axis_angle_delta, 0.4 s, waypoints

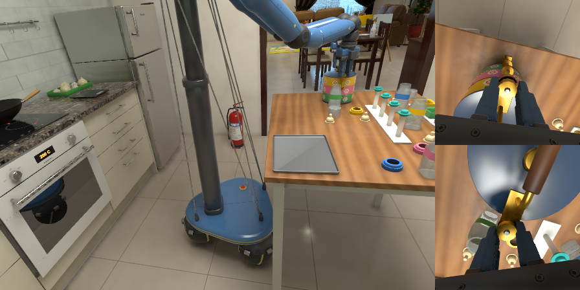R 616 32 169, -1 0 -100, 97 22 -1, 28. L 668 213 170, 0 0 -100, 98 -21 0, 27. Base. Camera -29 -1204 519, -2 88 -48, 99 -4 -10

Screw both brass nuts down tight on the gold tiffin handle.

right position: 0.2 0.3 0.1; rotation: 0.00 -0.01 -1.00 48.5; gripper: 1.9
left position: -0.3 0.0 0.0; rotation: -0.01 0.01 -1.00 49.0; gripper: 1.9
base: 0.0 0.0 0.0
